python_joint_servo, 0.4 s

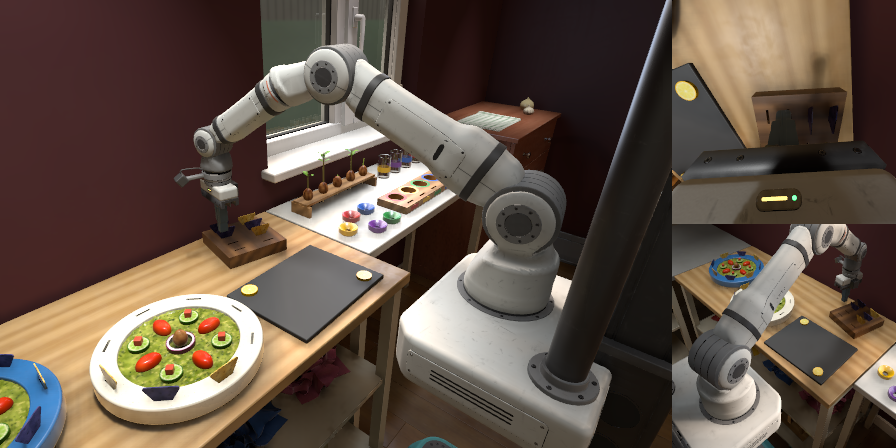R joints -10 58 66 0 56 -70, 733 115 894, -1 0 -100, 98 -18 -1, 0. Torso joints 545. Base. Camera -101 689 1406, 56 -69 -45, -77 -64 3
arm.servo_j([-0.168, 1.011, 1.160, 0.006, 0.983, -1.228])
arm.gripper.move(0.000)
torso.move(0.545)
base.move(0.000, 0.000, 0.000)

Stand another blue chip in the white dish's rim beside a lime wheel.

arm.servo_j([-0.117, 1.126, 0.952, 0.003, 1.068, -1.259])
